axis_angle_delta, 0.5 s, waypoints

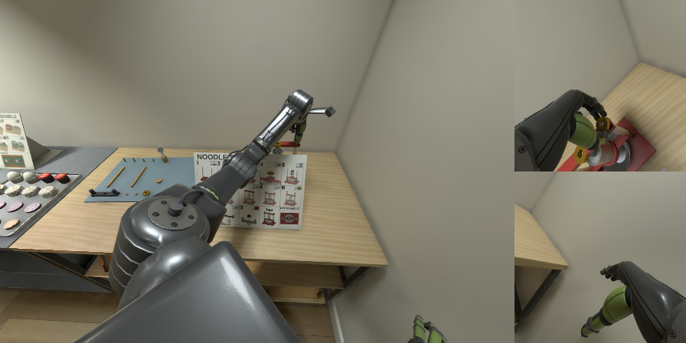R 369 -136 71, 58 0 -81, 81 -2 58, 96, tips 15 -12 123, 21 106 124, 4 106 125, -13 107 122, -28 104 102. L 624 462 238, -1 0 -100, -80 -60 1, 23, tips 15 -27 124, 24 -65 125, 6 -66 125, -10 -40 65, -21 -39 59. Base. Head 51 43. Camera 76 64 645, 46 58 -68, 78 -63 0

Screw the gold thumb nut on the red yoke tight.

right position: -0.1 0.1 0.0; rotation: -0.87 -0.48 0.14 0.1; thumb: 0.0 0.0 0.0; index: 0.0 0.0 0.0; ring: 0.0 0.0 0.0
left position: -0.1 0.3 0.0; rotation: -0.01 0.00 -1.00 50.2; gripper: 2.6; thumb: 0.0 0.2 0.0; index: 0.0 -0.2 0.0; middle: 0.0 -0.2 0.0; ring: 0.0 0.0 -0.1; little: 0.0 0.0 -0.1
base: 0.0 0.0 0.0
head: -0.2 -0.1
